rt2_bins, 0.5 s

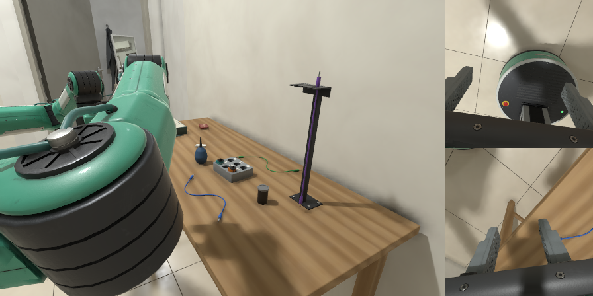R 543 -122 177, -1 0 -100, 71 70 -1, 48. L 454 211 130, 0 0 -100, 0 -100 0, 110. Camera 399 -634 427, 50 78 -37, 84 -53 1

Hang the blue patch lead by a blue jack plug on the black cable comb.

0 168 176 114 128 128 53 144 128 128 128 128 128 128 0
